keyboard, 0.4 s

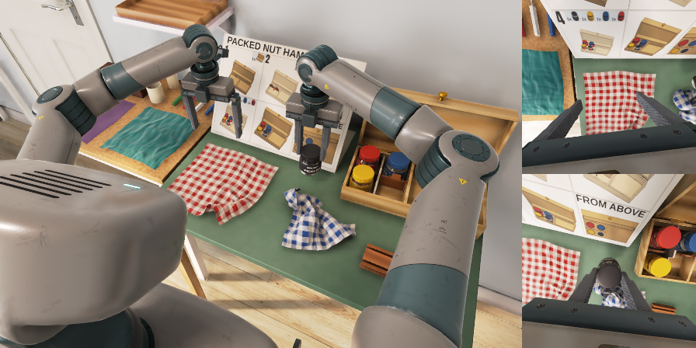R 101 654 654, 1 100 0, 92 -1 -40, 55. L -163 642 753, 0 100 0, 94 0 -33, 128. Base. Camera 1569, -4 75 66, 100 5 0

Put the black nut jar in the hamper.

R> d75 r16 s23 x10
